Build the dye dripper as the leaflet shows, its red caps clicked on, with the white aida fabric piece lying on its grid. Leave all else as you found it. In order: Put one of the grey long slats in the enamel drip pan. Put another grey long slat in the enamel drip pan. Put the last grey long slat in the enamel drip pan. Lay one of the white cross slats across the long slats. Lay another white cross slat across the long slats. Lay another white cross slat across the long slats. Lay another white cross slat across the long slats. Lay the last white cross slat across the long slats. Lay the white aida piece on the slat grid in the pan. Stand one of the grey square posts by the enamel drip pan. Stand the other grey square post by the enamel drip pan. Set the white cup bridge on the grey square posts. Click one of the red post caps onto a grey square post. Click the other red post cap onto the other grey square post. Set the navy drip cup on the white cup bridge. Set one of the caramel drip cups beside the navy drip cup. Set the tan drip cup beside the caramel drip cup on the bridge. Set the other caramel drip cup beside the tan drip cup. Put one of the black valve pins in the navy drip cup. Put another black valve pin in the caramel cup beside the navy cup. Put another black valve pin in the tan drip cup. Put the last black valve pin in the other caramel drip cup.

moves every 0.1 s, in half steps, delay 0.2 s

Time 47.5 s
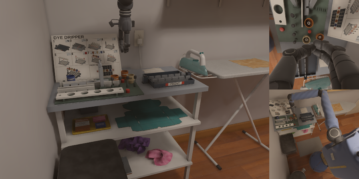C523 R487550511496598518472482594000t500494674i515506677m485506676e590423489

R594544537
R594542537498500500500t500501500i500499499
R592544537t500503499i500498499m500498499e542502502
R592546539498500500500t500507497i500494498m500495498
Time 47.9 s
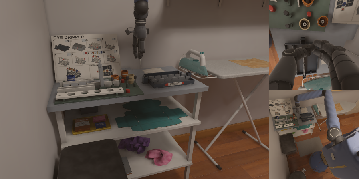C523 R507560520496599517471483594000t500493676i515507678m485507677e603420490

R590546537496498500500t500501500i500498500m500499500
R586544535i500499500
R576540530
R561534522m500499500
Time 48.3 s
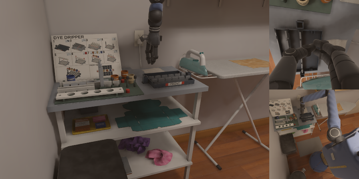C523 R527571528497599514471485594000t500494675i515506678m485507677e613419490

R545528515498500500500
R531522510
R514514505
R506504500
